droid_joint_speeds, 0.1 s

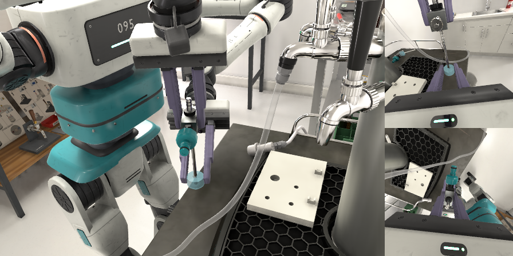R joints 130 36 -111 96 -48 86 113, 417 -127 1126, -10 17 -98, -85 -52 0, 26. L joints 93 25 -114 127 3 -41 -88, 413 -122 995, 47 -78 -42, -86 -52 0, 32. Torso joints 378. Base. Camera 729 -500 1417, -54 65 -54, 80 60 -7

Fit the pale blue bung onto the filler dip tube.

[0.00, 0.00, 0.00, 0.00, 0.00, 0.00, 0.00, 1.00, 0.08, 0.00, 0.02, 0.02, 0.09, 0.02, -0.01, 1.00, 0.000, 0.000, 0.000, 0.00]
